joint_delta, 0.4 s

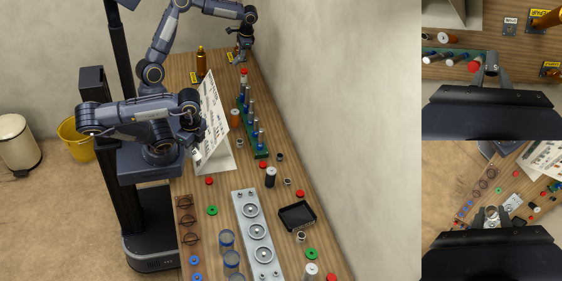R joints -11 -36 -16 113 -30 99 38, 172 -373 395, 0 0 -100, 71 70 0, 31. L joints 18 34 24 74 -33 86 9, 507 296 278, -15 1 -99, 3 100 1, 31. Torso joints 573. Base. Camera 85 -1281 1416, 11 67 -73, 98 -18 -2

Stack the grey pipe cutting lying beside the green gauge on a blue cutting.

R500500500500500500500469 L455416495600504377695469 B500500500
